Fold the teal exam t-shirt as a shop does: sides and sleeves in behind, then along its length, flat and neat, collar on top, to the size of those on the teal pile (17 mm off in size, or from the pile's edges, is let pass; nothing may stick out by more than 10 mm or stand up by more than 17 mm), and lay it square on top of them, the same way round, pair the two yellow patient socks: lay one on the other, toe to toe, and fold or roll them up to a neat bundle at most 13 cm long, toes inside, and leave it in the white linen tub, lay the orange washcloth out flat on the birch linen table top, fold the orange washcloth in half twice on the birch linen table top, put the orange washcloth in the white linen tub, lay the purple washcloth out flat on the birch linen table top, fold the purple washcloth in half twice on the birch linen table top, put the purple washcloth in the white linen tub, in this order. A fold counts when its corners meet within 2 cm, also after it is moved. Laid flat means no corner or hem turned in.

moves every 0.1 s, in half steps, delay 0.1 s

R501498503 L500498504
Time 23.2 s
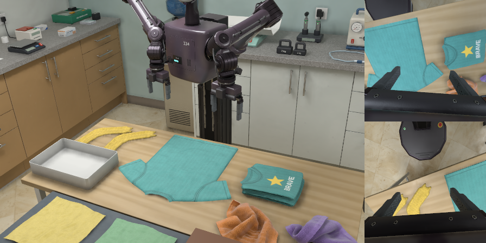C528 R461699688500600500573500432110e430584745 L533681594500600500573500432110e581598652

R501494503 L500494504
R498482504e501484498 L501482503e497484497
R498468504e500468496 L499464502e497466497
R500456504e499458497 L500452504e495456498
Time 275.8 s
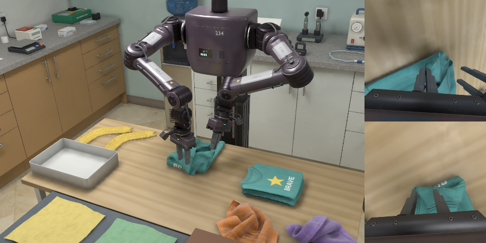C528 R490731591500600500435500576036e445632642 L520728609470592473433460438003e595633583

R505520502500486500500
R502520501500492500500
R499520502
R500520504
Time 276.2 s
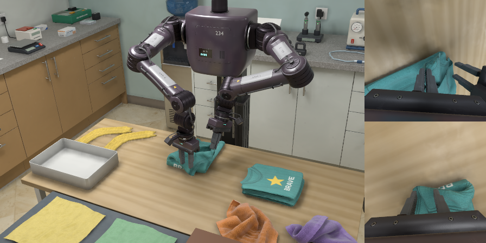C528 R491736591499600500427499568036e448634641 L520728609470592473433460438003e595633583

R500518504498500499500e505506498
R499518502
R499518502
R499516502
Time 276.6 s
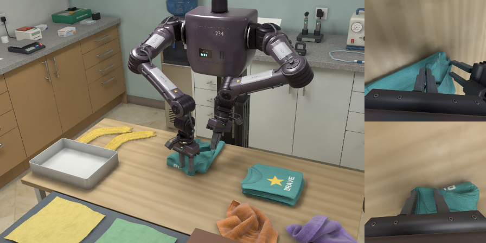C528 R491741591500600500426500568036e449636640 L520728609470592473433460438003e595634583

R499508502
hold
R500500504
hold
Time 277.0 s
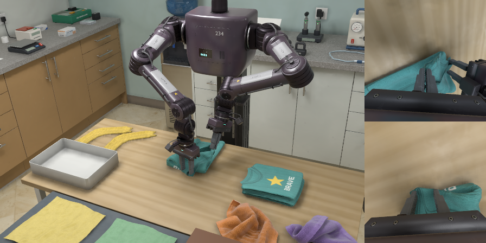C528 R491743591500600500426500568036e450637640 L520728609470592473433460438003e595634583

hold
hold
R497500503
hold
hold
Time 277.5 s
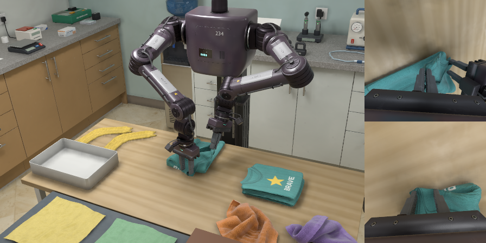C528 R491743591500600500426500568036e450637640 L520728609470592473433460438003e595634583

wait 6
R499500502
R499502502
R498504504
R498504504
R499504502
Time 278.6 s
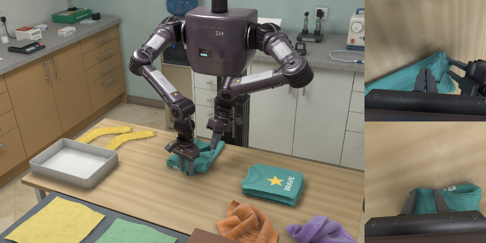C528 R491744591500600500426500568036e450637640 L520728609470592473433460438003e595634583

hold
R498504504
hold
hold
hold
R499504502
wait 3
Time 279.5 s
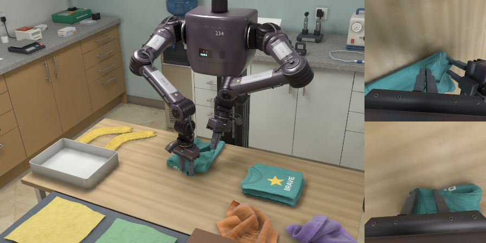C528 R491744591500600500426500568036e450638640 L520728609470592473433460438003e595634583

R498506504
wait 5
R499504502498500499495
hold
hold
R498506504
R499504502501500498495
hold
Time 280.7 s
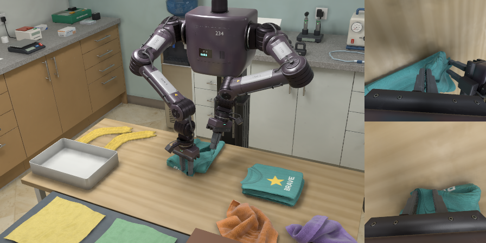C528 R491744591499600500426500568031e450638640 L520728609470592473433460438003e595634583

R502506501498500499495
hold
R501504503498500499495
hold
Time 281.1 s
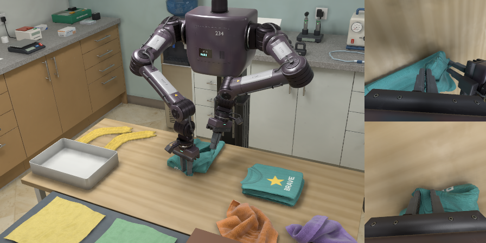C528 R491744591499600501426499568022e450638640 L520728609470592473433460438003e595634583

R501504503498500499495
hold
R499504502498500499496
hold
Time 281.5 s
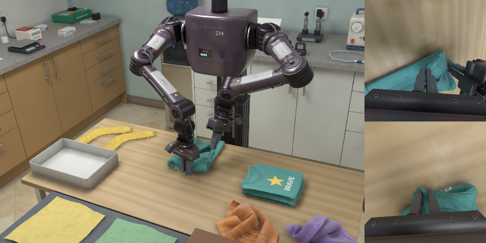C528 R491744591499600500426499568012e450638640 L520728609470592473433460438003e595634583

R501506503500500500497
hold
hold
hold
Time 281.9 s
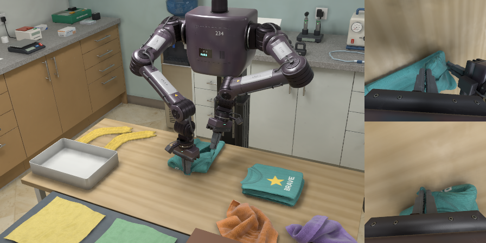C528 R491745591499600500426499568004e451638640 L520728609470591473433460438003e595634583

R501504503498500499497
hold
hold
R498506504501500498504
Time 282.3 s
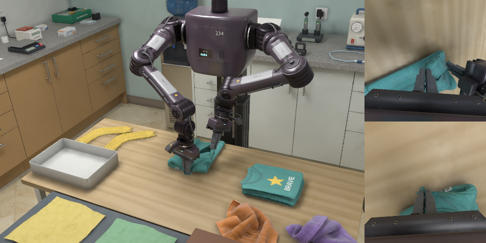C528 R491745591499600500426500568003e450638640 L520728609470592473433460438003e595634583

hold
R501504503
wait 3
R498506504
hold
hold
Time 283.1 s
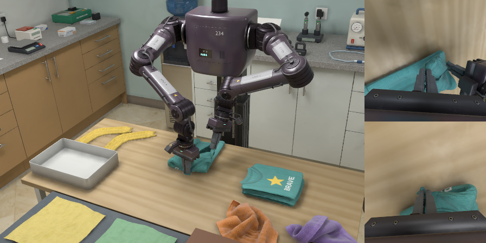C528 R491745591500600500427500568003e450638640 L520728609470592473433460438003e595634583

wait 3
R495500502499506502500 L498498495
R488492501499512502500 L494498489501498498500
R484488502498516499500 L490496483501496498500
R481482503498518499500 L488496482502494496500
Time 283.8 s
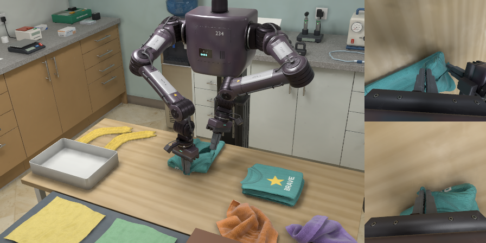C528 R490744591499600500430499571003e449638641 L520728607470592473433460437003e595633583

R480480502500520500500 L489498480502494496500
R480478500500520500500 L488498477502494496500
R480480500500522500500 L487496475503494497500
R477482499500524500500 L485498469503494497500
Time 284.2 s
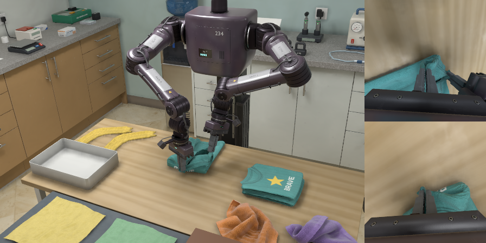C528 R486740591500600500441500581003e445637643 L517728602474593474435463434003e593633583

R476484496500526500500 L484498467503494497500
R474486495500528500500 L482498466502494496500
R474488495500528500500 L480498465502492496500
R474492495498528499500 L478498464504492495500e475494498
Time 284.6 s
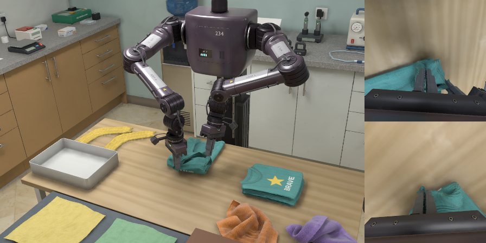C528 R481737589500600500458500591003e442636644 L514728595478594475437466430003e591632582

R473496492498530499500 L479500463507492494500e473490497
R472498490500530500500 L476502461509492495500
R470500489500530500500 L473506458509490493500
R468500488500532500500 L472508455509490493500
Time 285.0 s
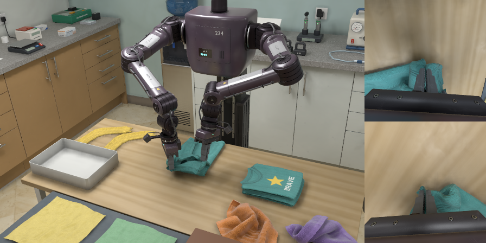C528 R475736587500600500479500598003e440637646 L509728586483596478441472424003e586630582

R468500488500532500500 L472510455509490493500
R469500486500530500500 L471512457509492493500
R471500485499530502500 L472512459509492493500
R476500485499530502500 L476512461508490492500
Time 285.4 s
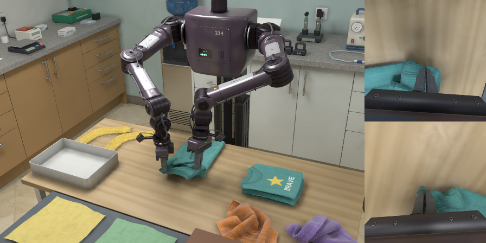C528 R468736584500600500503500600003e440638646 L502731575490598485445482418003e577632582

R480500485500528500500 L479512467507492494500
R482502486500524500500 L482514472509494495500
R484504487500522500500 L483514473509494495500
R486508487500520500500 L484514476506496496500
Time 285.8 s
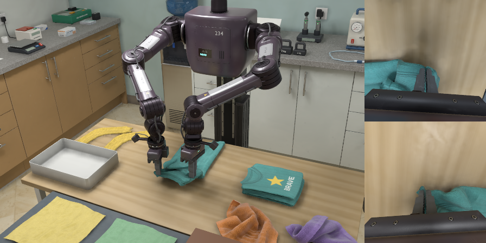C528 R463737580500600500524500597003e442639645 L497734567495600491449490414003e567634584

R488510488498516499500 L487516479503496497500
R490510489497516501500 L488516482505496498500
R489510491499516502500 L489514484505498498500
R491510492500514500500 L493514486503498497500
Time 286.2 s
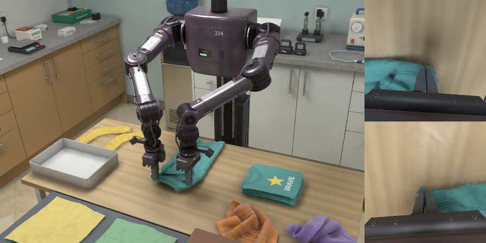C528 R460739577500600499537501593003e445641644 L493738562498600496452496412003e559637587

R492510492500512500500 L496514489503496497500
R493508495500510500500 L496510494
R498504499500506500500 L497504497
L500500500500500500500
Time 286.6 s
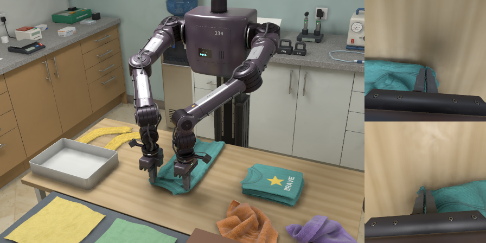C528 R458742574500600500545500589003e449643642 L491741559500600499454499411003e552640590

L503498503
hold
hold
hold
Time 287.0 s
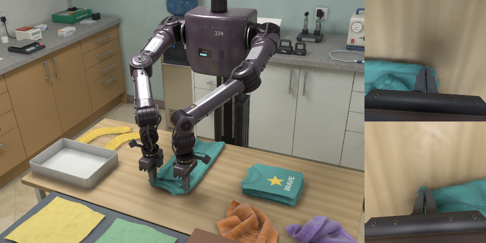C528 R457742574500600500546500589003e449643642 L491741559500600499454499411003e551640590

hold
R502496505
hold
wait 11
R501494507497500501500 L505494504
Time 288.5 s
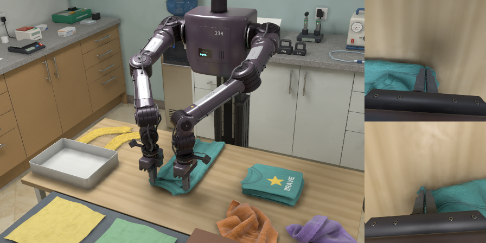C528 R458742574500600500546500589003e449643642 L491741559500600499454499411003e551640590

R500488511495500502500 L506490507497500501500
R499486513495502502500 L508486508495500502500
R500484515494502504500 L509486510494500504500
R502482516493500506500 L510486511492500503500
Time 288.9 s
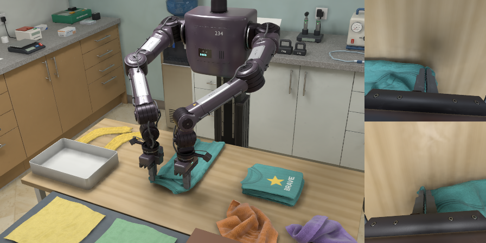C528 R457740575498600496546504588003e444642645 L492739559498600496453496412003e555639589

R504480517491500505500 L511484514492498503500
R505480518489500504500 L511480516489498506500e532484488
R507478518486500507500 L512478518486500507500
R510478522485500509500e468484523 L512478523486500507500
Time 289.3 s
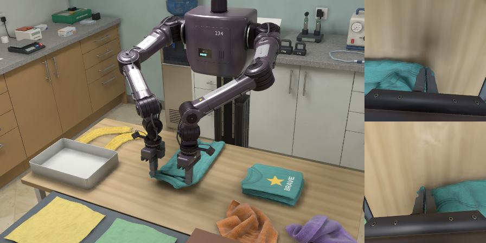C528 R458736579494599489546513588003e436641650 L494736562494599489454487412003e562636585

R513478525483500508500e471488522 L513478525485500509500
R513480525483500508500 L513480525483500508500
R512484527485502509500 L513484525483500508500
R512488527485502509500 L515488526483500508500
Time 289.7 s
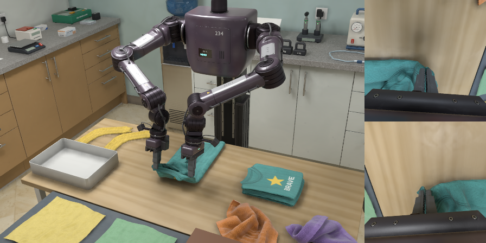C528 R461731584488596476545527586003e429638656 L496731567488597477455474414003e571633583

R512488527483500508500 L514488528483500508500
R512490527483500508500 L512490527483500508500
R512492527486500507500 L513492525486500507500
R513494525486500507500 L513494525486500507500
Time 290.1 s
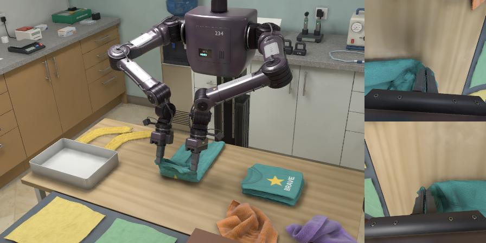C528 R464729589482592465543539581003e425638661 L499729573482592465457461418003e577633582

R512494523488500508500 L512494523487500505500
R510496522489500506500 L511496520489500504500
R509496519491500505500 L510496517491500505500
L506496511
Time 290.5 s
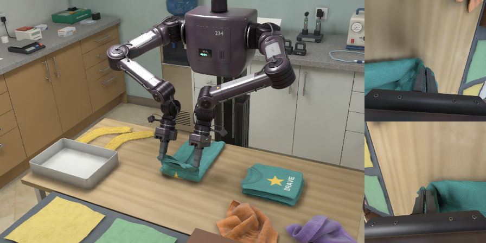C528 R466728594478588457541548577003e423639663 L501728577478588458459452422003e580633582

L502498505497500501500
hold
hold
R501498503497500501500 L502498501
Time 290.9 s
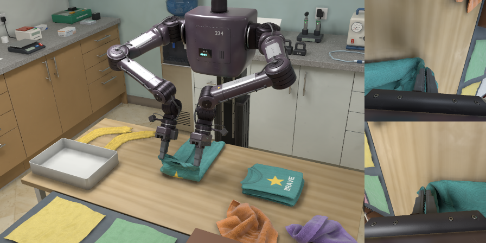C528 R466728594477587456540549577003e423639663 L502728578477587456460451423003e580634582

hold
R500498504500500500500 L502498501
L500500500
hold
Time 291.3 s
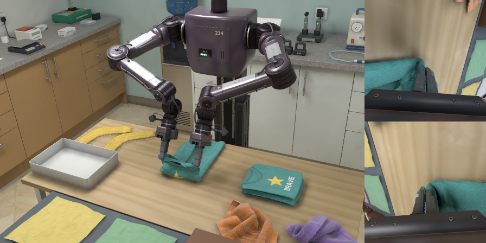C528 R466728595477587456540550577003e423639664 L502728578477587456460450423003e581634582

hold
hold
B499500500
B493500500
B480500500
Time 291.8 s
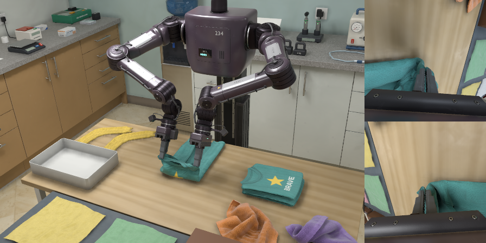C528 R466728595477587456540550577003e423639664 L502728578477587456460451423003e581634582

B466500500
B455500500
B446500500
R503498503 L503496503 B441500500
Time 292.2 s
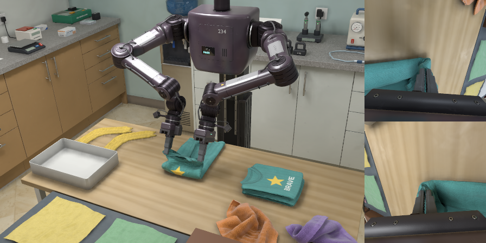C528 R472728606477587456540550577003e428639676 L507728590477587456460451423003e587634594

B440499500
B442499500
B447500500
B456500500
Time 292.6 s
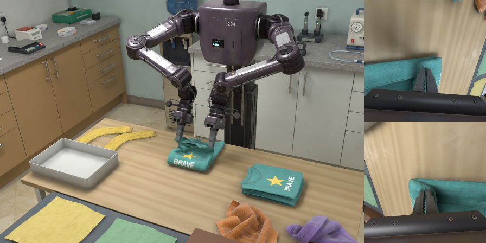C528 R484728631477587456540550577003e440640699 L519728614477587456460450423003e598634618

B467500500
B479500500
hold
hold
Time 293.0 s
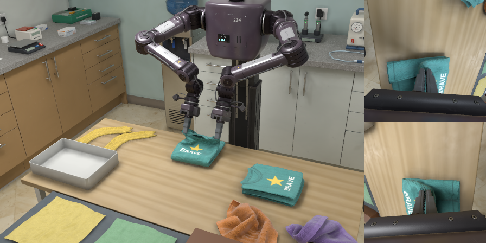C528 R491728645477587456540550577003e447640713 L526728628477587456460450423003e605634632

hold
hold
hold
hold
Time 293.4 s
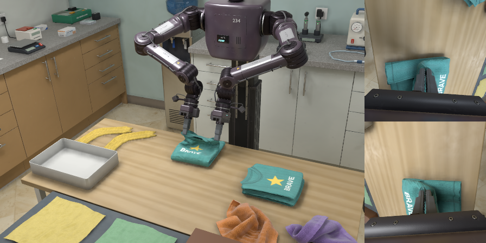C528 R490729643477587456540549577003e447640713 L526729627477587456460451423003e605634632

hold
hold
hold
hold
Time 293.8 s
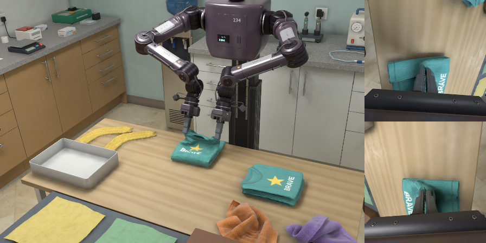C528 R491728644477587456540550577003e447639713 L526728628477587456460450423003e605634632

hold
hold
R502502505503500499500 L502504505501500498500
R503510508505500498500 L504510506503500497500
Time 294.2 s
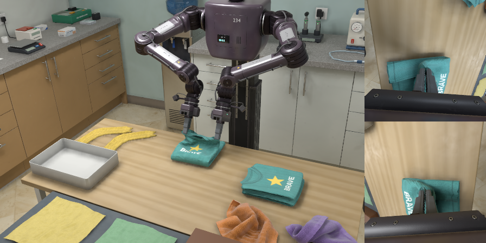C528 R491728644477587456540550577003e447640713 L526728628477587456460451423003e605634632

R505514509505500498500 L503514508505500498500
R504516511506500496500 L505516509508500497500
R504518511509500495500 L504518511509500495500
R504518511509500495500 L504518511509500495500
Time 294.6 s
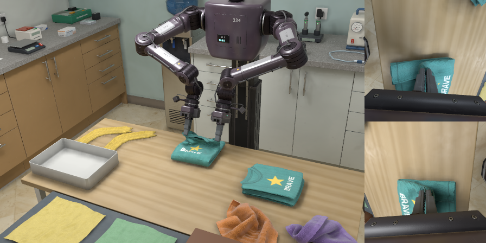C528 R492731646479589460541545579003e448641713 L527731629479589460458455421003e605635632

R504518511509500495500 L504520511509500495500
R504520511509502495500 L503520508509500495500
R505518509511500496500 L502518505509500495500
R503518508511500496500 L502516505511500496500
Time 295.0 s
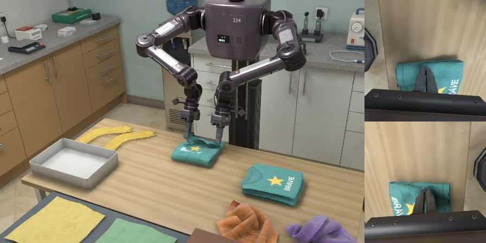C528 R492736648483592466543538582003e448643713 L527736631483592466457462418003e603637633

R503518508509500495500 L504516506511500496500
R504516506509500495500 L502516505509500495500
R502512505508500497500 L502514505509500495500
R500512504508500497500 L503512503508498497500
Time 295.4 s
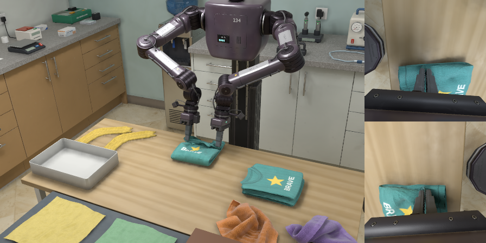C528 R493740649486595473544530584003e450644712 L527740631486595473455470416003e602639633

R500510504508500497500 L503512503506500496500
R500508504505500498500 L501510503505500498500
L501504503503500499500
R501504503
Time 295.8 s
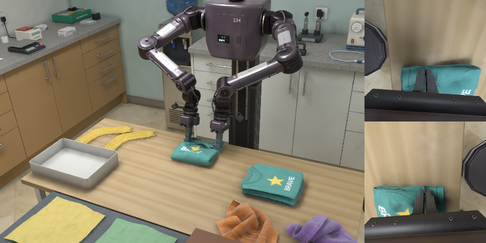C528 R493742649488597478545525586003e451645711 L528742632488597478455475414003e601640633

L502500501
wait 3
L500502500
hold
hold
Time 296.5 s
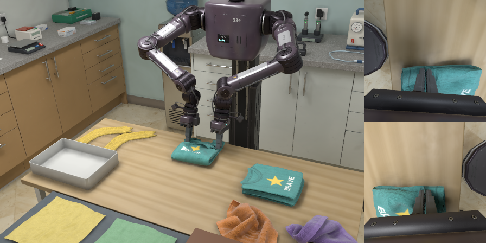C528 R493742649488597478545525586003e451645711 L528743632488597478455475414003e601640633

R501504503 L502502501
hold
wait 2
R500504504503500499500 L500502500
hold
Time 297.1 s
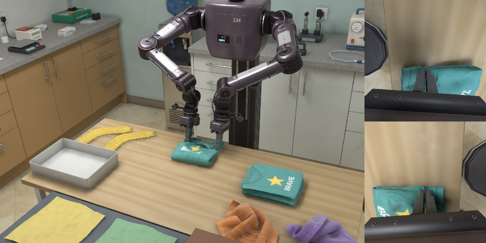C528 R493742649488597478545525586003e451645711 L528743632488597478455475414003e601641633

hold
L502502501
hold
R499504502
hold
R500504504
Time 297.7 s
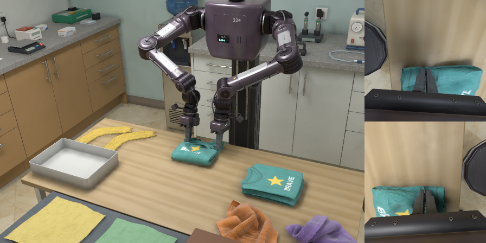C528 R493743649489597478545524586003e451645711 L528743632488597478455475414003e601641634

R500504504
hold
R502504505 L501502503
R503504508 L502504505
R504506511 L505504509
R504506515 L507502509
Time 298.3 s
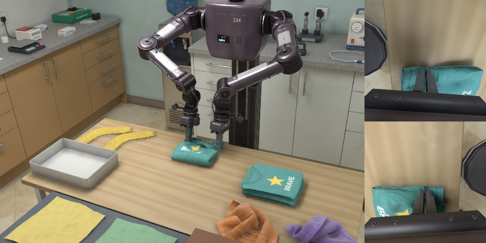C528 R494743649489597478545525586003e451645711 L528743632488597478455475414003e601641634

R505506518 L508504512
R507506518 L507506514
R507506518 L509506515
R507508518 L509504515
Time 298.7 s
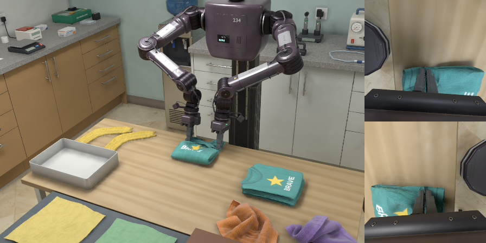C528 R495743652489597478545525586003e450646712 L529744634488597478455475414003e601641634

R506508520 L509506515
R506508520502500501500 L511506516
R506508520 L511506516
R508508521 L510508517
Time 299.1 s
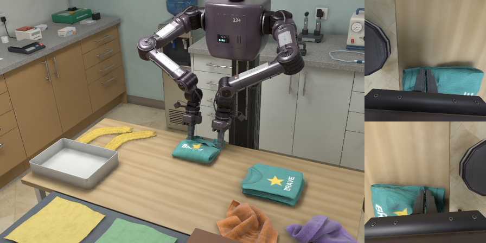C528 R496743654489597477545525586003e450646713 L530744636488597478455474414003e602642634

R508510521 L510508517
R508510521 L512508516
R508508521 L512508516
R508510521 L511508516
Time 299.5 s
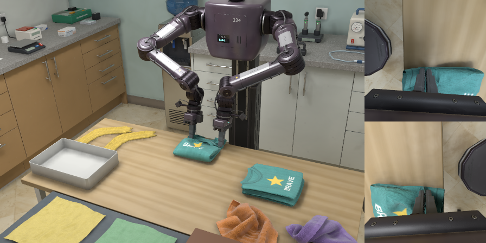C528 R498743657489597477545525586003e450647713 L531744639488597477455474414003e603642634

R506510520 L509508515
R505508519 L509508515
R505510518 L510508513
R505510518 L510508513
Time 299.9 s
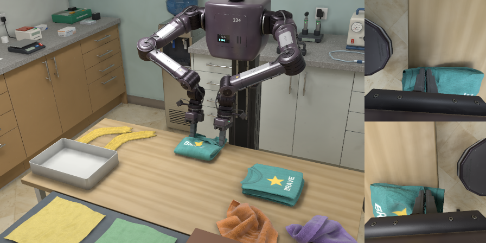C528 R499743660489597477545525586003e449648714 L532744641488597477455474414003e603643634

hold
hold
hold
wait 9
R500504509499498502500 L505504504498502499500
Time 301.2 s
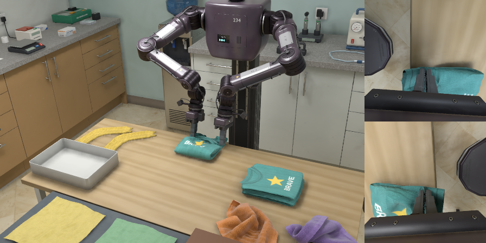C528 R500743661489597477545526586003e449648714 L533744642488597477455474414003e604643634

R500500509497496503500 L505498504496504500500
R499496506494494504500 L505494504495506502500
R498492504491492505500 L504492502492508503500
R498490504489490506500 L502490501489510506500
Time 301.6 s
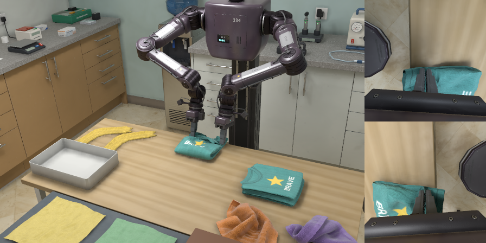C528 R499742661488595473541530586003e448648715 L533743642485596474453470417003e605642634

R499490502488492508500 L502488501486510507500
R501492503485492509500 L501490503485508509500
R501496503482490507500 L501494503484508511500
R501496503475490507500 L502496501480510515500
